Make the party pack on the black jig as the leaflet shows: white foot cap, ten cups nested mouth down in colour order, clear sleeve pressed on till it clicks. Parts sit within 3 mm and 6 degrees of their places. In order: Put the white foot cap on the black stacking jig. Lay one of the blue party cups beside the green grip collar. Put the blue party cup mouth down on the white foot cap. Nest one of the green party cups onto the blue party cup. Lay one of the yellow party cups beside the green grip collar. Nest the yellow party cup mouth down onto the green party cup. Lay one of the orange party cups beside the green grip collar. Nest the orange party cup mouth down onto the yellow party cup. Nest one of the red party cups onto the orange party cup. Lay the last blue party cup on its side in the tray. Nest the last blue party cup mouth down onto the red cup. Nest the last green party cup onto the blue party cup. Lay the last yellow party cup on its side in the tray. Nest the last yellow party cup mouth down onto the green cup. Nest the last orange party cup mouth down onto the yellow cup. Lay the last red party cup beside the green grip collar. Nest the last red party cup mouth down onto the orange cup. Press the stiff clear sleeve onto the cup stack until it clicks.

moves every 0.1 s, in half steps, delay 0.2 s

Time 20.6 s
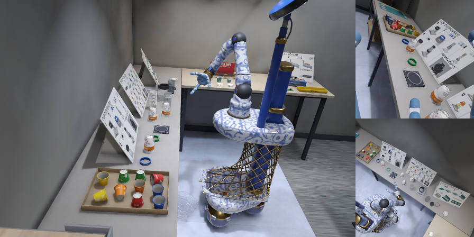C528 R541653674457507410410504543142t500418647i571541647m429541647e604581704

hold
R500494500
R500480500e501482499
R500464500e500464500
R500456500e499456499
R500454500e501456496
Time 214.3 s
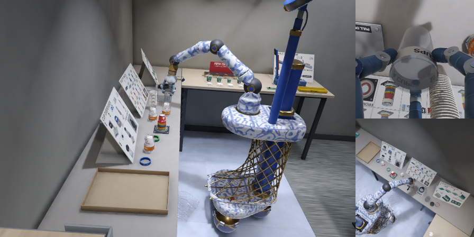C528 R493685716487599506459500409053t500466646i529517646m470519646e567588680

R487418425501480501500
R480428409501476501500
R476440400501472501500i467483482m532478482
R470458391501470501500
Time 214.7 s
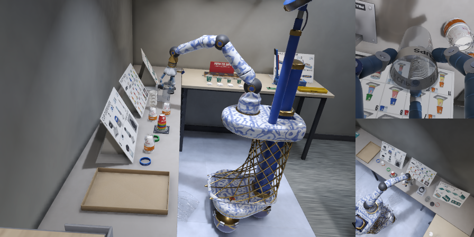C528 R490667701484599505472500404053t500466646i529517646m470519646e573580672

R465474385500468500500
R462490385500468497500
R460502387499470496500
R462506397497474497500
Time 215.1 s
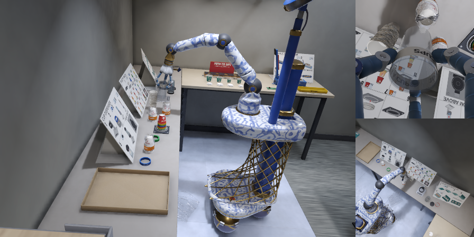C528 R482661676484599502496501400053t500466646i529517646m470518646e571579664

R466508412497478497500
R476508439499484499500
R486506463499490499500
R494500483500496500500
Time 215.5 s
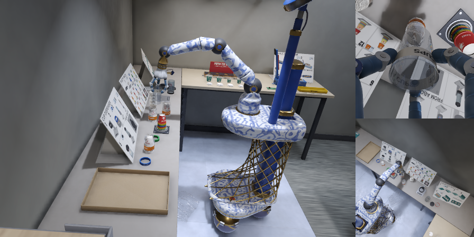C528 R475662657486599498513500401053t500466646i529517646m469518646e564585659

hold
hold
hold
R504500493e501496490
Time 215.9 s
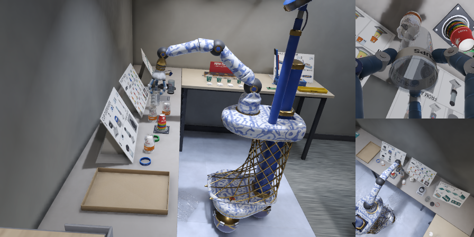C528 R474662654486599498515500401053t500466646i529517646m469518646e563586658

R508500483
R516498467501500499500
R524498453503500497500
R531498441503500497500
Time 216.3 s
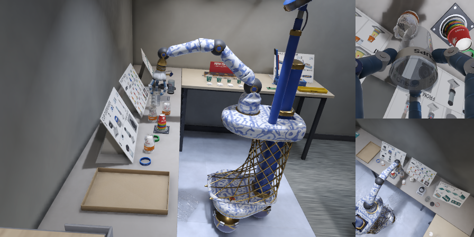C528 R477663649487599499515501401053t500466646i529517646m469518646e565584655

R534500432501500496500
R533500434501500496500
R530504439503500497500
R524512451503500497500
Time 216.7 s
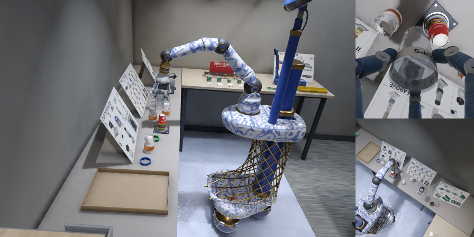C528 R484663637489599500515502401053t500466646i529517646m469518646e568581649

R517522466
R508538483500500497500
R504550493
R500558497
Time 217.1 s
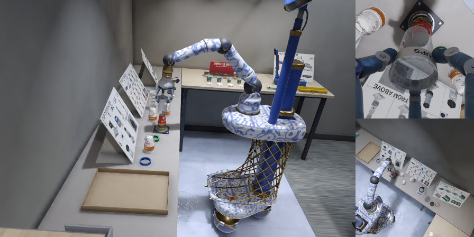C528 R488668629491600502515503401053t500466646i529517646m469518646e569580645

R500560500
R500560500
R499554501
R500548500
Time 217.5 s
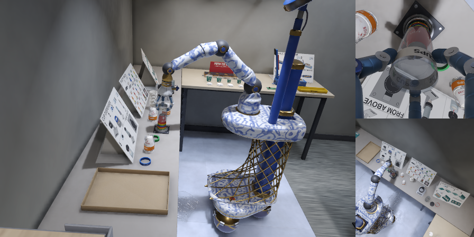C528 R488683628492600502515503401053t500466646i529517646m469518646e565584644

R501540501
R500532500
R499522501
R501514501
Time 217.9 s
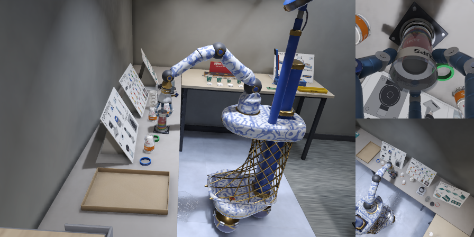C528 R488691628491600502515503401053t500466646i529517646m469518646e562588644

R501506501
R500502500
hold
hold
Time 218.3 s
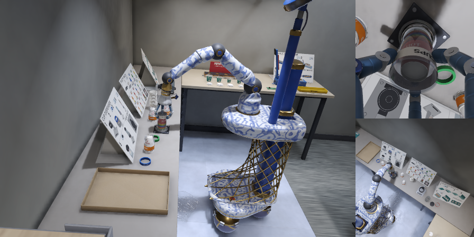C528 R488692629491600502515503401053t500466646i529517646m469518646e562589644

hold
R500500500
R500502500
R500508500
R500512500
R500516500i469483483m533480482
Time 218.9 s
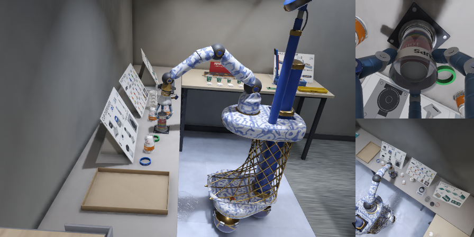C528 R488693629491600502515503401052t500466646i528517646m469518646e561589644

R500522500
R500528500
R499530499i469482485
R499532499
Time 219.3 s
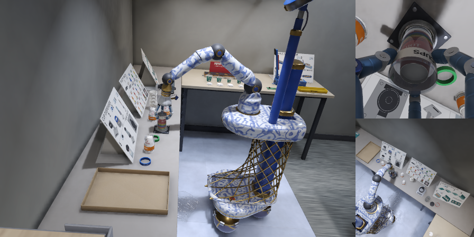C528 R488694629490600502514503401052t500465646i528516645m470518645e561589644

R499532499
R499532499
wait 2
R499530499
R499526499
R499518499
R499508499
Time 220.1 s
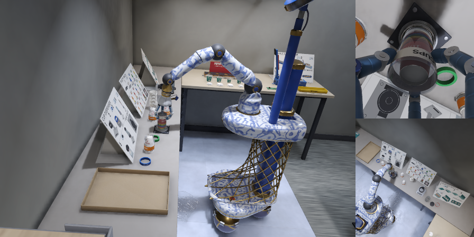C528 R488694629490599502514503401052t500465646i529516645m470517645e561589644

R499500499
R500494500
R500490500
R500490500i467483483m532480484
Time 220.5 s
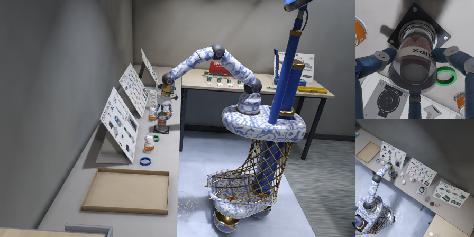C528 R488693629491600502514503401053t500465646i530516645m470518645e561589644

hold
R500498500
hold
Rm532479483
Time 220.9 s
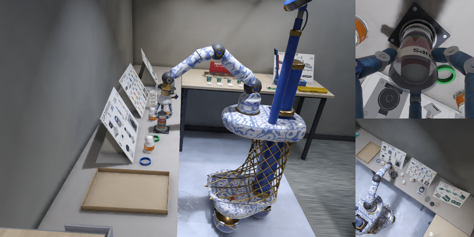C528 R488692629491600502515503401052t500466646i529516646m470519646e562588644

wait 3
R501504501
R501506501
R501506501
R501506501t500521493i475487489m525483489
R500504500t500507498i491495497m509494497
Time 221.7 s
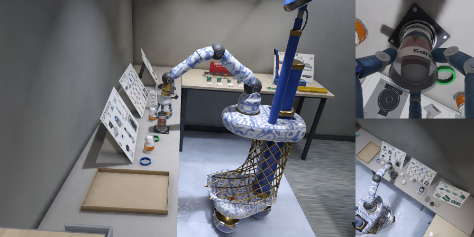C528 R488693629491600502515503401052t500466646i529516646m470519646e562589644

Rt500499500i501500500m500500501
Rt500499500i501500500m499500500
Rt500499500i501501500m499501500
Rt500499500i501501500m499501500
R500502500t500495500i505504500m496502500
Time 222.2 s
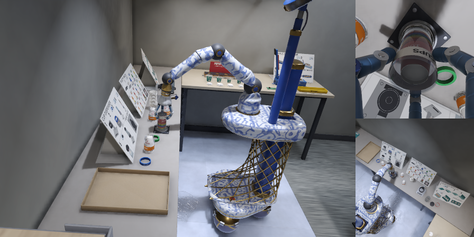C528 R488693629491600502515503401057t500463646i531517646m468520646e561589644

Rt500491500i508505500m493503500
Rt500493500m495502500
Rt500497500
hold
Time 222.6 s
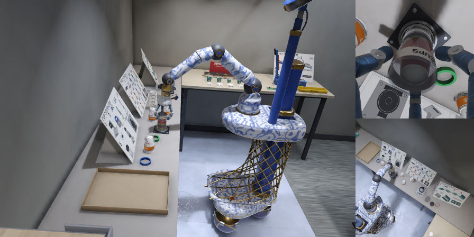C528 R488693629491600502515503401070t500456646i537521646m463522646e561589644

hold
R500494500
R501486501i500500501
R501472501
R503456500499500501500
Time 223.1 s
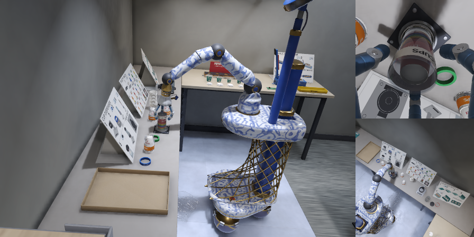C528 R488692629491600502515503401073t500455646i539522646m462522646e562588644

R516442501499500504500
R533434504499498510500m499500501
R555432510494498517500
R571438514493500521500
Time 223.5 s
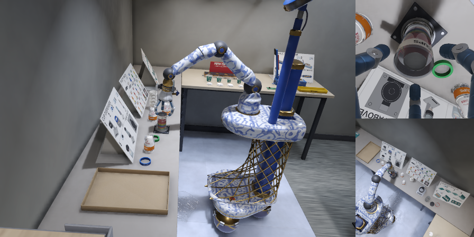C528 R491680629487599501515503401074t500455646i539522647m462523646e570580646

R574448514493500521500
R568458511494498520500
R551470509494498514500
R530482504496500507500
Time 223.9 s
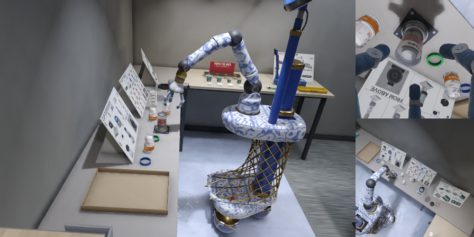C528 R504669632472596496515501401074t500455646i539522647m461523647e592565650

R511494503
R503498500500500500500
hold
hold
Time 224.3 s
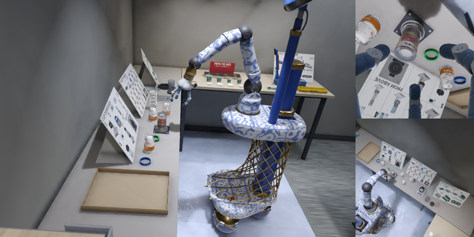C528 R510666633466594494515499401074t500455646i539522647m461523647e598562651

hold
hold
hold
hold
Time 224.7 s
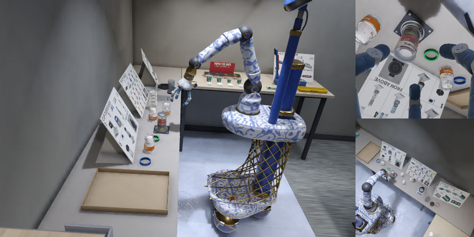C528 R510666633466594494515499401074t500455646i539522647m461523647e598562651

hold
hold
hold
hold
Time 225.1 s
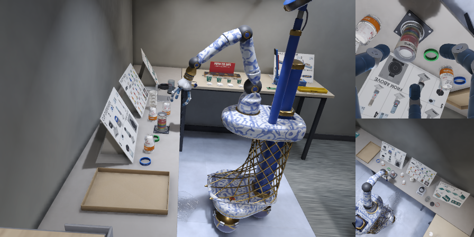C528 R510666633466594494515499401074t500455646i539522647m461523647e598562651

done
